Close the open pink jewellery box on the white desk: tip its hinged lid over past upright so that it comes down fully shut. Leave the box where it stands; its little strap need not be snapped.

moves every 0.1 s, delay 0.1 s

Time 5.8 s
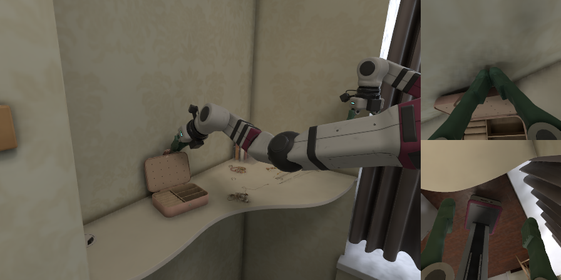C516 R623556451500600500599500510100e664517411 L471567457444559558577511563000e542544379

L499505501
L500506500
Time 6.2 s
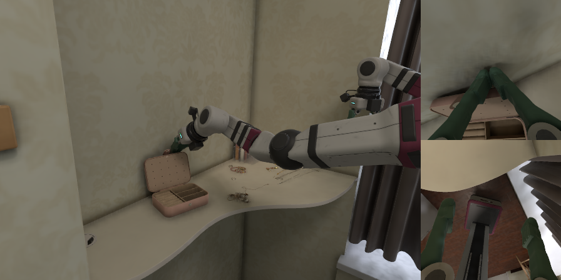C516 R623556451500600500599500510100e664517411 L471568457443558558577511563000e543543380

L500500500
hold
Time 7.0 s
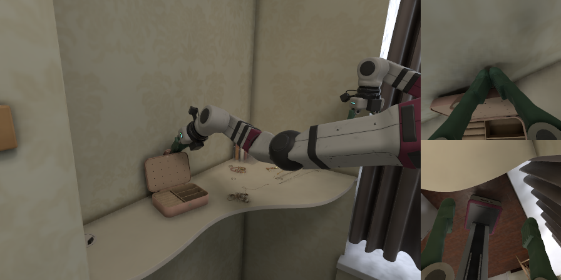C516 R623556451500600500599500510100e664517410 L472568457444559558576511564000e542545378

L514496481
L517498477
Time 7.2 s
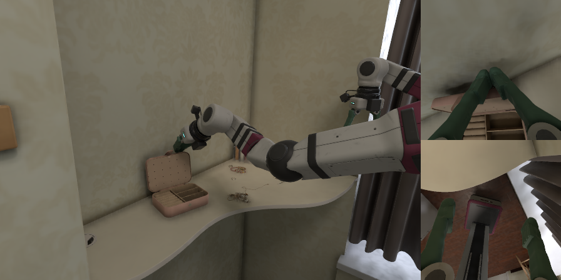C516 R623556451500600500599500510100e664517411 L474566454444558558576511564000e540549373

L519501475
L520507475
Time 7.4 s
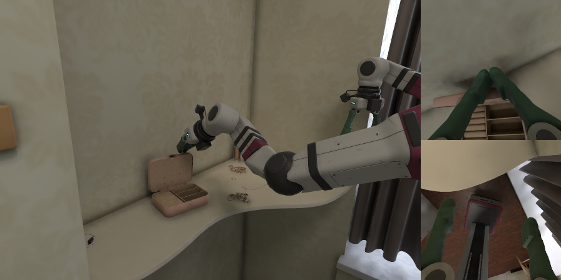C516 R623556451500600500599500510100e664517411 L478566449444558558576510564000e537553366

L519513476
L516519479
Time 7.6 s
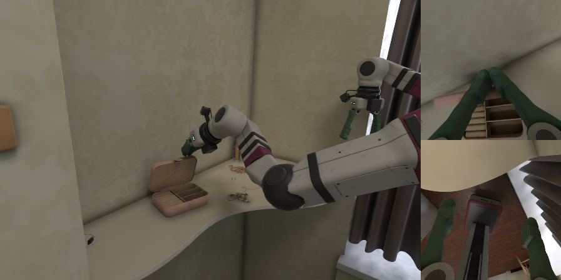C516 R623556451500600500599500510100e664517411 L482567443443558558576511564000e535556358

L514522482500500500540
L516513480500500500540
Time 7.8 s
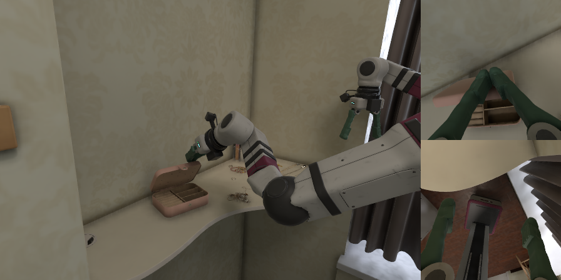C516 R623556451500600500599500511100e664517411 L485571438443559558576511564000e535559351

L519497477500500500540
L517475479500500500540
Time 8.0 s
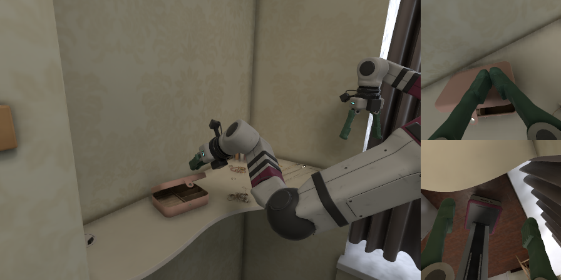C516 R623556452500600500599500510100e664517411 L490574432443558558576511564003e534561342

L513458483500500500540
L509455489499500499540
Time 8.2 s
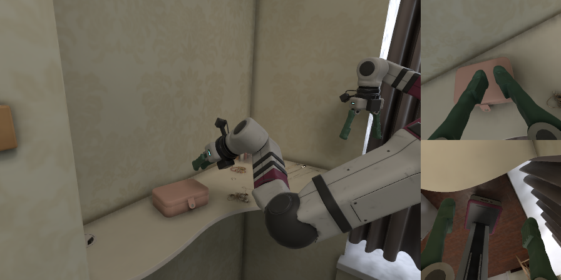C516 R623556451500600500599500510100e664517411 L493567428443558558576511564019e529555338

L506462494499500499540
L503477498499500500540
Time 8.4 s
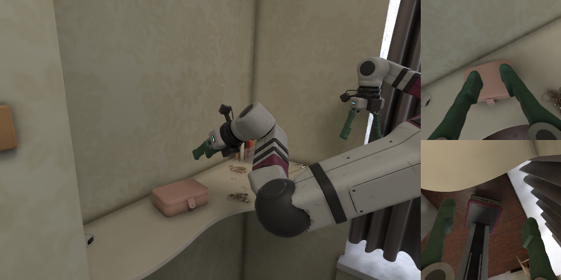C516 R623555451500600500599500510100e664517411 L494560425443558558576511564033e527551337

L501492499500500500540
L499498500500500500540
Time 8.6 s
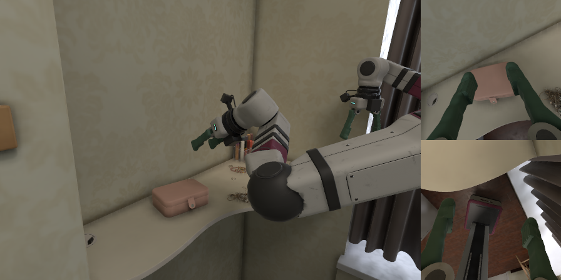C516 R623556451500600500599500510100e664517411 L495554425443559558576511564055e524545336

L499499500500500500540
hold
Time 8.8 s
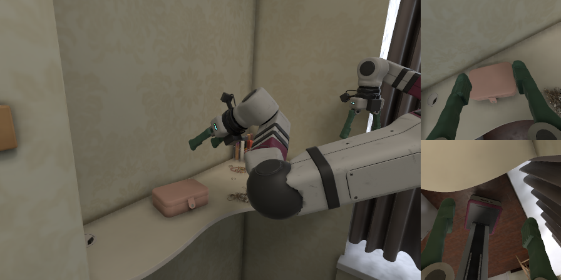C516 R623556451500600500599500510100e664517411 L495554425443559558576511564073e524545336

hold
hold
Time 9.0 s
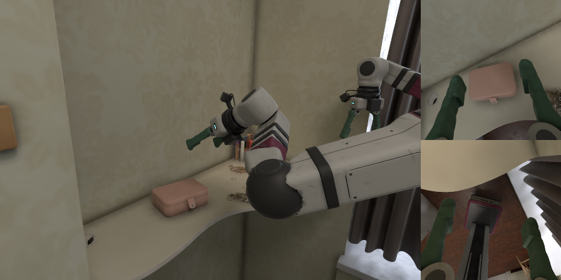C516 R623556451500600500599500510100e664517411 L495554425443559558576511564087e524545336

hold
hold
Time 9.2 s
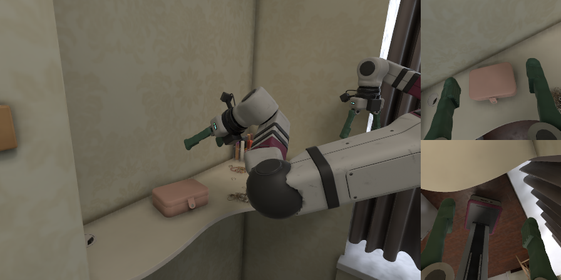C516 R623556451500600500599500510100e664517411 L495554425443559558576511564100e524545336

hold
hold
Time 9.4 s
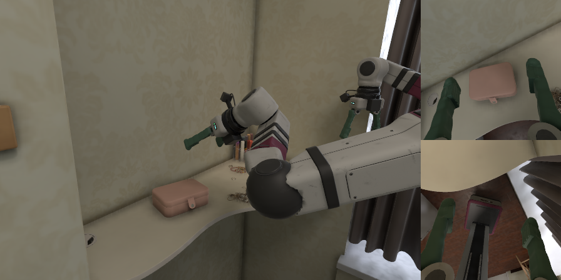C516 R623556451500600500599500510100e664517411 L495554425443559558576511564100e524545336

hold
hold
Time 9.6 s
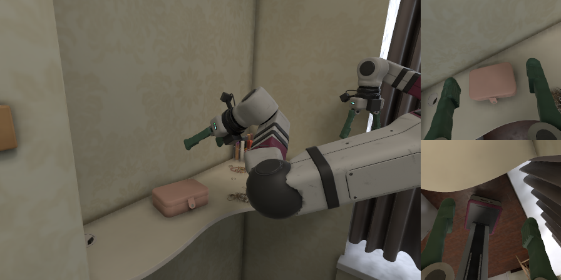C516 R623556451500600500599500510100e664517411 L495554425443559558576511564100e524545336

hold
hold
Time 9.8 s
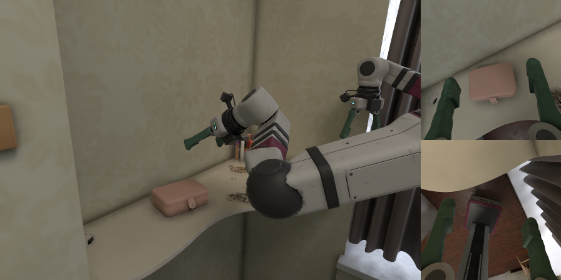C516 R623556451500600500599500510100e664517411 L495554425443559558576511564100e524545336

hold
